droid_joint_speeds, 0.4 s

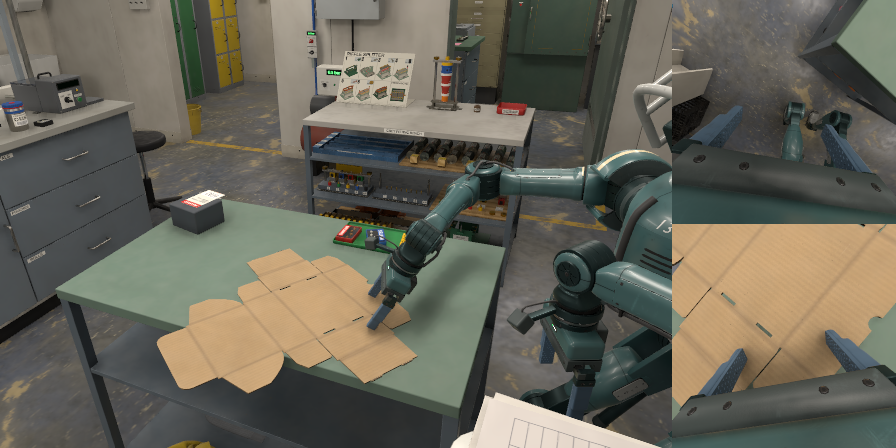R joints 86 23 -93 81 -120 72 -113, 617 -96 18, 49 -3 -87, -5 -100 0, 110. L joints 130 63 -117 126 -70 88 -122, 347 252 130, -1 1 -100, -1 -100 -1, 110. Torso joints 251. Base. Camera 656 841 706, 4 -89 -45, -100 -3 -3

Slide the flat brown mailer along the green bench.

[0.00, -0.42, -0.02, 0.16, -0.09, 0.42, 0.76, 0.00, 0.00, 0.00, 0.00, 0.00, 0.00, 0.00, 0.00, 0.00, 0.000, 0.000, 0.000, 0.000]
